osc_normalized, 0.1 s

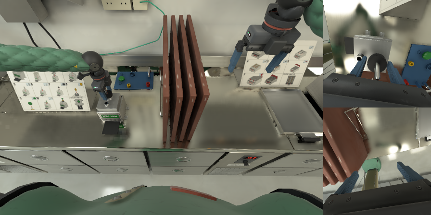R 508 -269 1346, 0 0 -100, 0 -100 0, 110. L 650 312 1042, 0 0 -100, 99 -10 0, 58. Base. Camera 136 2 1646, 58 1 -82, 2 -100 0

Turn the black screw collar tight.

[0.000, 0.000, 0.000, 0.000, 0.000, 0.000, -1.00, 0.002, -0.001, -0.002, 0.001, 0.006, 0.317, -0.05, 0.000, 0.000, 0.000]
